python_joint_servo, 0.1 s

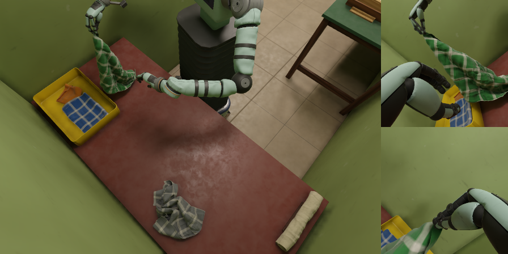R joints 54 35 -33 105 53 -80 59, 574 -74 463, 41 17 -90, 83 33 44, 0, tips 13 37 105, 19 38 104, 5 43 107. L joints 26 48 -26 96 113 -52 -36, 489 162 302, 23 -44 -87, -40 77 -50, 30, tips 13 -18 104, 18 -61 105, 3 -60 105. Torso joints 419. Base. Camera 658 783 1178, -23 -33 -91, -84 55 1
right.servo_j([0.944, 0.618, -0.578, 1.826, 0.916, -1.397, 1.038])
right.gripper.move(0.000)
right.move_thumb(0.013, 0.037, 0.105)
right.move_index(0.019, 0.038, 0.104)
right.move_middle(0.005, 0.043, 0.107)
left.servo_j([0.456, 0.829, -0.455, 1.679, 1.969, -0.903, -0.635])
left.gripper.move(0.030)
left.move_thumb(0.013, -0.018, 0.104)
left.move_index(0.018, -0.061, 0.105)
left.move_middle(0.003, -0.060, 0.105)
torso.move(0.419)
base.move(0.000, 0.000, 0.000)

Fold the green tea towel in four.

right.servo_j([0.953, 0.606, -0.575, 1.842, 0.887, -1.411, 1.062])
right.move_thumb(0.014, 0.058, 0.097)
right.move_index(0.016, 0.029, 0.100)
right.move_middle(0.004, 0.033, 0.102)
left.servo_j([0.445, 0.843, -0.447, 1.691, 1.978, -0.906, -0.632])
